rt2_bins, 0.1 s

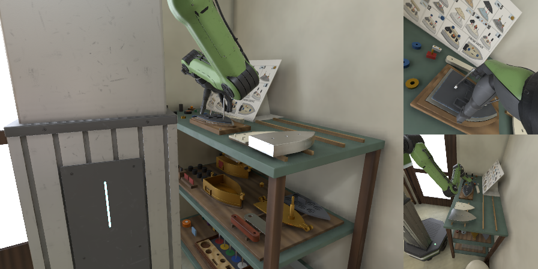R 389 -418 864, 0 0 -100, 18 -98 0, 96, tips 15 -12 123, 21 105 124, 4 106 126, -13 107 122. Base. Camera -619 -28 1050, 92 -30 -26, -32 -95 -1

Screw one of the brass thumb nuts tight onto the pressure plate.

0 128 128 135 127 128 128 1 128 128 128 128 128 128 128 128 128 128 128 128 128 128 128
